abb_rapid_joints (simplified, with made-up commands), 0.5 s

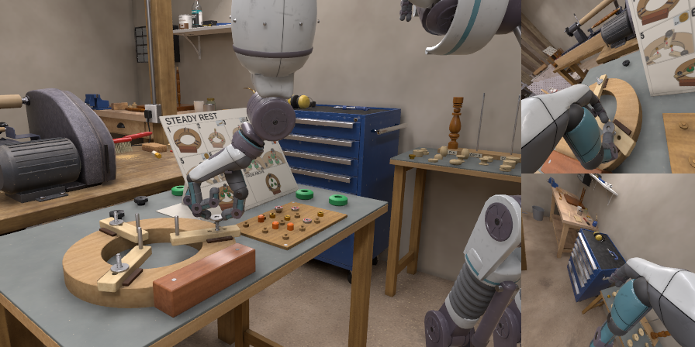R joints 113 22 -60 113 67 -115 78, 599 53 573, 0 0 -100, 100 0 0, 119, tips 21 -14 152, 30 130 154, 6 130 155. L joints 64 135 -133 125 -22 -36 159, -87 717 75, 0 0 -100, -16 -99 0, 11, tips 25 -35 133, 27 -77 136, 9 -56 80. Torso joints 517. Base. Camera -887 663 373, 97 -5 -24, -5 -100 0
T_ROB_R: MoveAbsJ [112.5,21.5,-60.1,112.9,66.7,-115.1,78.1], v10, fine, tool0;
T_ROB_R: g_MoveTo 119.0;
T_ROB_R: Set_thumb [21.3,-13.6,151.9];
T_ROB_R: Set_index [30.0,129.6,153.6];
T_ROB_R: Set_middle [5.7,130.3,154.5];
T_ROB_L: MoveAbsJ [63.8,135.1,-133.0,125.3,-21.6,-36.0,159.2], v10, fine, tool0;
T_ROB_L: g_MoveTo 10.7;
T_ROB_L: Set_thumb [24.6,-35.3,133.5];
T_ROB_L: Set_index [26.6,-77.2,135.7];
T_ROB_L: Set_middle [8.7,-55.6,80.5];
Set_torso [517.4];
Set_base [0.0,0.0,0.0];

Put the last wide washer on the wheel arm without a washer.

T_ROB_L: MoveAbsJ [64.1,134.9,-133.3,125.2,-21.6,-36.2,159.1], v10, fine, tool0;
T_ROB_L: g_MoveTo 0.0;
T_ROB_L: Set_thumb [25.1,-38.4,132.3];
T_ROB_L: Set_index [27.1,-73.9,134.4];
T_ROB_L: Set_middle [8.7,-55.7,80.4];
